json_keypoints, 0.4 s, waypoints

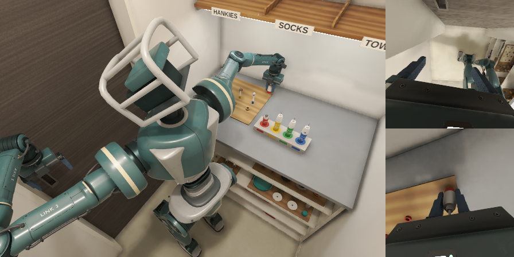R 95 -782 41, 1 0 -100, -99 -11 -1, 27. L 311 402 251, 0 0 -100, 0 -100 0, 110. Base. Camera -375 241 943, 51 -40 -76, -69 -72 -9
{"right": {"points": [94.3, -782.6, 160.6, 118.7, -779.8, 40.8, 72.1, -784.8, 40.4]}, "left": {"points": [311.1, 401.9, 371.2, 311.4, 336.9, 251.2, 311.2, 466.9, 251.2]}, "base": [0.0, 0.0, 0.000]}

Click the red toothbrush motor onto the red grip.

{"right": {"points": [35.9, -670.3, 221.7, 46.5, -669.0, 101.7, 26.6, -671.1, 101.6]}, "left": {"points": [311.1, 402.0, 371.0, 311.4, 336.9, 251.1, 311.2, 466.9, 251.0]}, "base": [-0.2, 0.1, 0.000]}
